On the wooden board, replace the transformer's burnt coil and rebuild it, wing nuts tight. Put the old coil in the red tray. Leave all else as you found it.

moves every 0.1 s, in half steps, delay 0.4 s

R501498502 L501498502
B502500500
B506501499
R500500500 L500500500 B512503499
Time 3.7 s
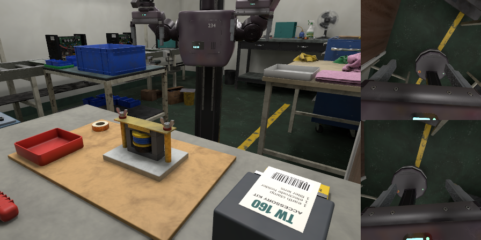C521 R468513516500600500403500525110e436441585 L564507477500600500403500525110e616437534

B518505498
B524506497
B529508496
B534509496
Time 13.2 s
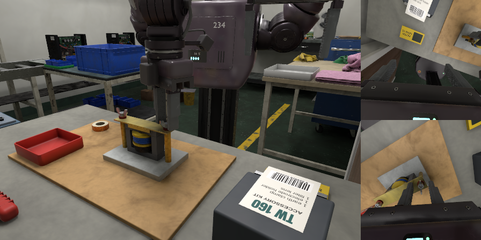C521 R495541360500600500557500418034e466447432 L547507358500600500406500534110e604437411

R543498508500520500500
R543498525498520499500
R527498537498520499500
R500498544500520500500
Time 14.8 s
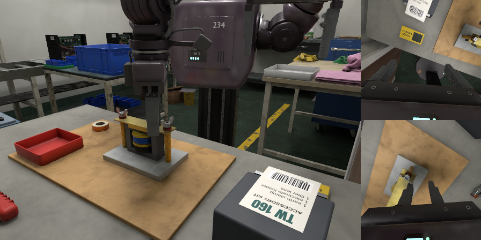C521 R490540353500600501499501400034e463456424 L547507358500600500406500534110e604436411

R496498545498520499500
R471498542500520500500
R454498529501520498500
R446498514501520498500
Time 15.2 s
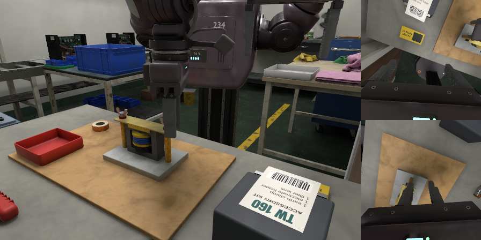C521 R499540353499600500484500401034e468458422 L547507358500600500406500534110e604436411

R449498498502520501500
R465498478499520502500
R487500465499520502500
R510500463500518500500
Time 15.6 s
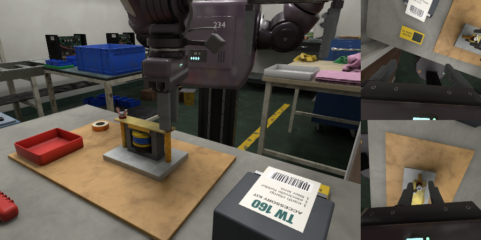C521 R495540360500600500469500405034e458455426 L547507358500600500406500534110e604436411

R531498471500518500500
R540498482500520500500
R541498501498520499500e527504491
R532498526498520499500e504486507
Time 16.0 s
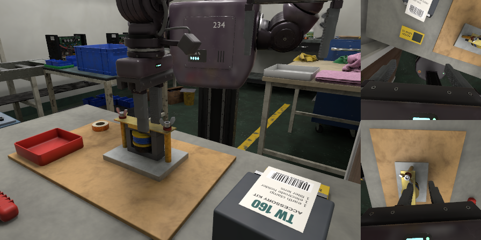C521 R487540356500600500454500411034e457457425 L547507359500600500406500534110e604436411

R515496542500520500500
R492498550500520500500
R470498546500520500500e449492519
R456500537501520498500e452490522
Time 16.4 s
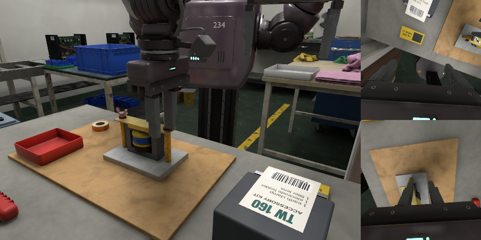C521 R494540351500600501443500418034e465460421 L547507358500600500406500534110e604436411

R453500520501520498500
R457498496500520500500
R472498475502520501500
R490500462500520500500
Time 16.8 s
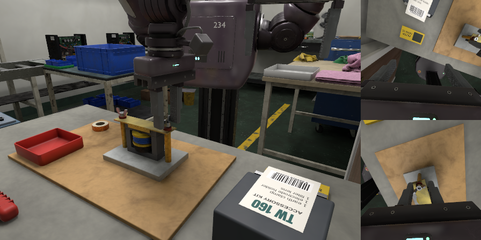C521 R495540360499600500430500429034e457456426 L547507358500600500406500534110e604436411

R513500460499520502500
R528498466499520502500
R536498483498520499500e541504487
R538498507498520499500e523494498
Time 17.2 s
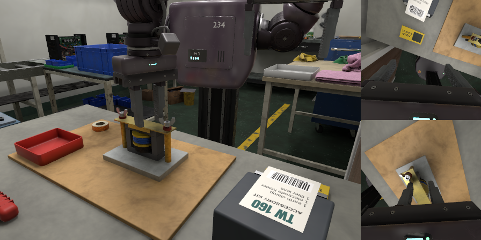C521 R486540360500600500420501441034e453457427 L547507359500600500406500534110e604436411

R531498532500520500500e498494506
R515498548500518500500e473490513
R496498551498518499500e462484523
R484498548501520498500e460486524
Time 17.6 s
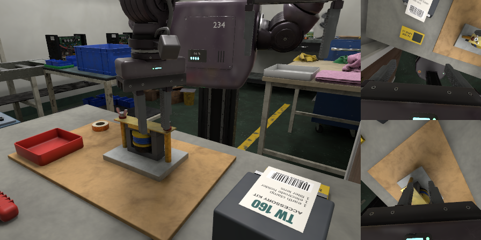C521 R491540353500600501411500454034e462459423 L547508358500600500406500534110e604437411

R476498539501520498500
R475498522500520500500
R492500500502516501500
R522502475
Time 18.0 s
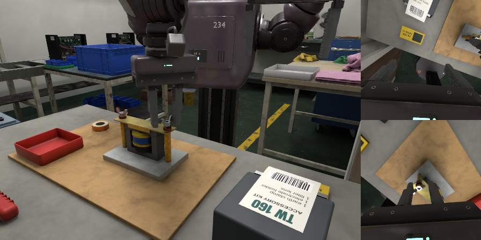C521 R494540361500600500405499467034e457456426 L547507358500600500406500534110e604437411

R533502472
R520502487
hold
hold
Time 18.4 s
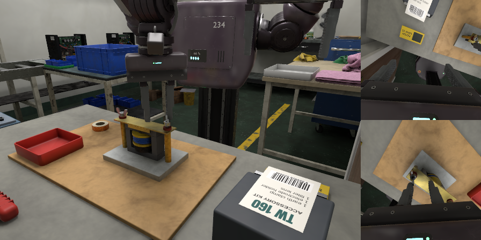C521 R491540365500600500402500481034e452455429 L547507359500600500406500534110e604436411

hold
R499498502
hold
hold
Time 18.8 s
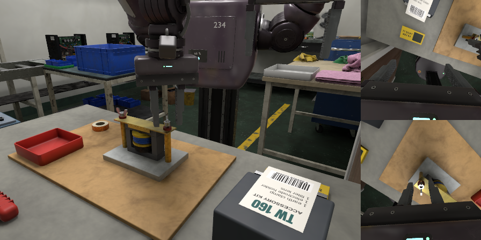C521 R496540361500600501402500482034e457457425 L547507358500600500406500534110e604436411

R499498502
hold
hold
R499498502500500500466
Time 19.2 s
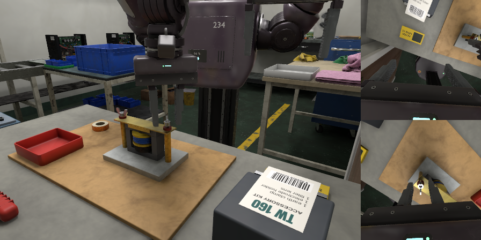C521 R495540361500600501402500482034e457457425 L547507358500600500406500534110e604436411

hold
hold
hold
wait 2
R499500504498492499500
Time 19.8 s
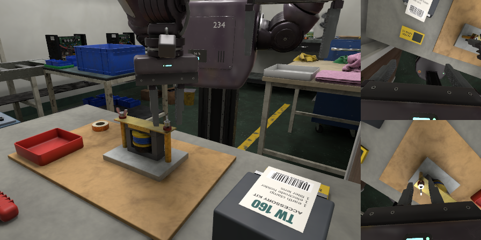C521 R496540361500600501402500482033e458457425 L547507358500600500406500534110e604436411

R499500504498456499500
R499500504500416500500e518482509
R499500504500398500500
R499500504500394500500
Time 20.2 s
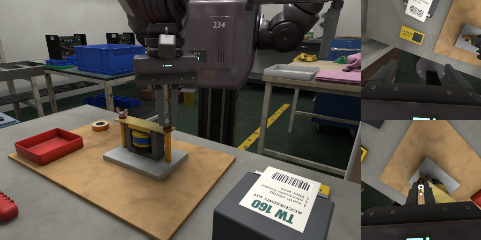C521 R495540361500600501402500482012e458457425 L547507358500600500406500534110e604436411

R499500504500394500500e524478511
R497500503500394500500
R497500503499394502500
R499498502500402500500
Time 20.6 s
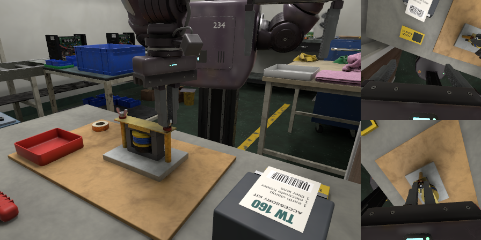C521 R496540361500600500425500434012e460453428 L547507358500600500406500534110e604437411

R498496501500440500500
R498494501498480499500
hold
hold
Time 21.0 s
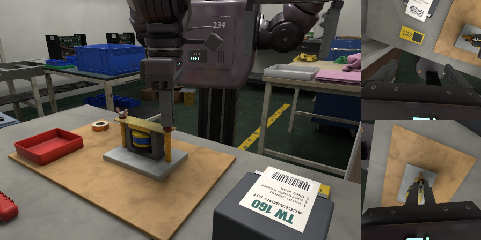C521 R496540361500600500496500400012e464448431 L547507358500600500406500534110e604437411

hold
R503486505500504500500
R508476509500510500500
R516484517500520500500
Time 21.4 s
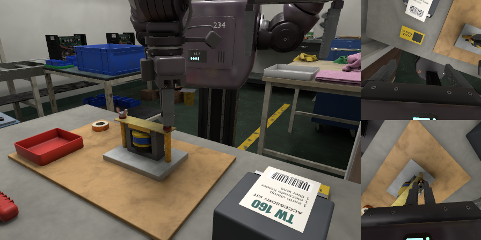C521 R496539361500600500524500403012e465446432 L547507358500600500406500534110e604437411

R524498524500528500500e504500499
R528510525500532500500
R530516525500534500500
R528522525500534500500
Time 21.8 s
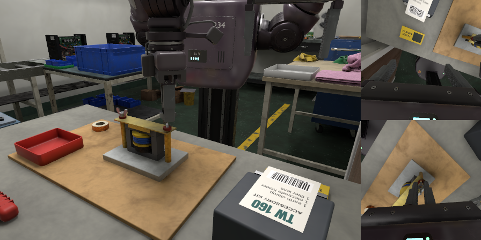C521 R496538361500600500521500402012e466446433 L547507358500600500406500534110e604437411

R528526525500534500500
R530532525500534500500
R530536525500532500500
R528540525500532500500
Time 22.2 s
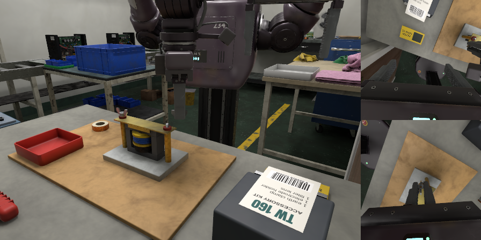C521 R503539366500600500496500400012e465446432 L547507358500600500406500534110e604437411

R528546525501532498500
R526558524501530498500e504534472
R523566521500526500500e508536471
R515556513500518500500e507534475
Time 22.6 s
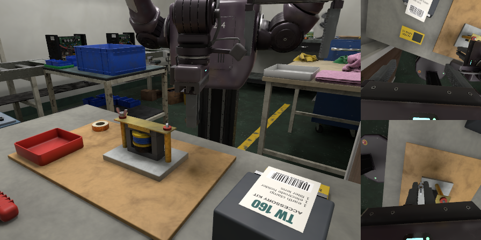C521 R509546371499600500471500404012e464451429 L547507358500600500406500534110e604437411

R507542506500508500500
R499522504
R497504503498500499500
R497500503
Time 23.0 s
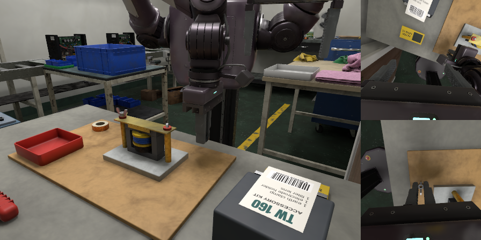C521 R515558376500600500449500414012e464458423 L547507358500600500406500534110e604436411

hold
R499500502500500500520
hold
hold
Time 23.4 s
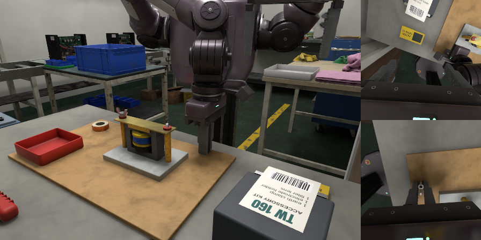C521 R516564376500600500446500416012e464461421 L547507358500600500406500534110e604436410

hold
hold
hold
R497494503
R497474503
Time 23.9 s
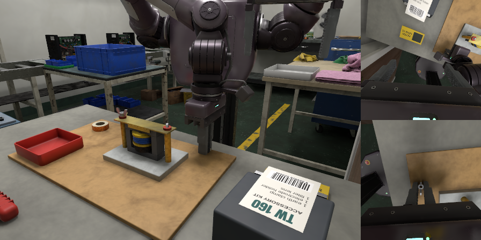C521 R516564376500600500446500416013e464461421 L547507358500600500406500534110e604436410

R498450501
R489430495
R473416484e498460529
R456416471
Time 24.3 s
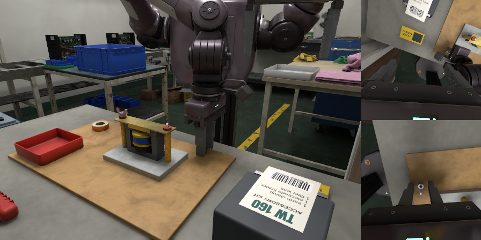C521 R516564376500600500446500416032e464461421 L547507358500600500406500534110e604436411

R443426461
R434444454
R436462455
R448488464
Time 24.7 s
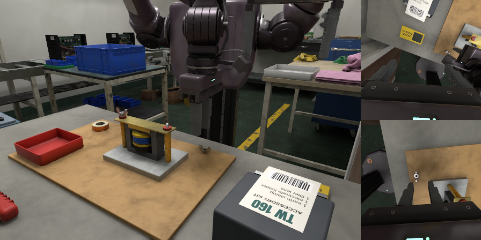C521 R512547373500600500446500416032e462454426 L547507358500600500406500534110e604436411

R467508478
R484524491
R494530500
R497522503
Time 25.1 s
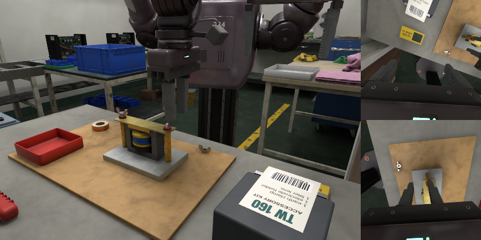C521 R499537363500600500446500416032e461449430 L547507358500600500406500534110e604436410

hold
hold
hold
R499500502500500500468
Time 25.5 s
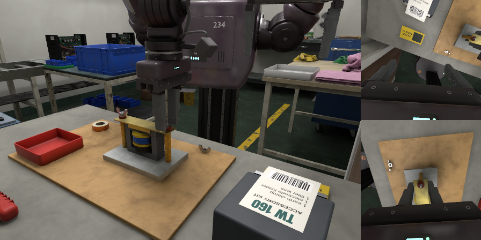C521 R495541361500600500446500416032e460452428 L547507358500600500406500534110e604436411

hold
hold
R499498504
hold
hold
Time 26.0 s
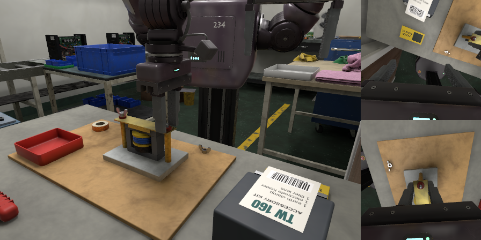C521 R495542361500600500446500416032e460453428 L547507358500600500406500534110e604436411

R499488504e510494503
R499470504e512486510
R504466509
R511478520
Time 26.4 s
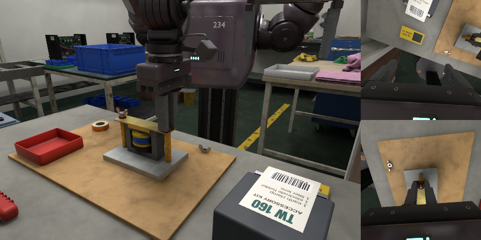C521 R495542361500600500446500416016e460453428 L547507358500600500406500534110e604436411

R521500537
R532526555
R538548563
R538564563e485520487
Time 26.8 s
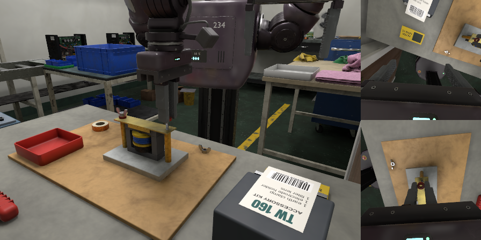C521 R496537362500600500446500416016e461450430 L547507358500600500406500534110e604437411

R533574553e493526481
R526580541e497534472
R515574527e499536473
R506556514
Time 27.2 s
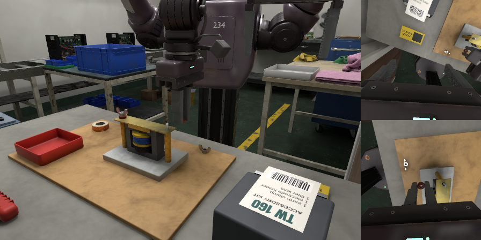C521 R504545373500600500446500416016e457451430 L547507358500600500406500534110e604437411

R500534506
R499514504
hold
R499498502
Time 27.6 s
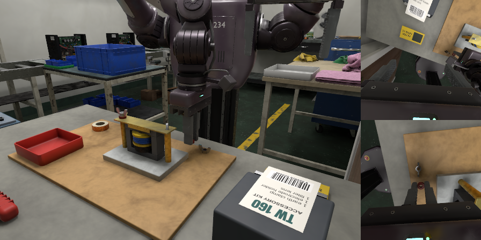C521 R509561381500600500446500416016e456457426 L547507358500600500406500534110e604436411

hold
R498498501500500500518
hold
hold
hold
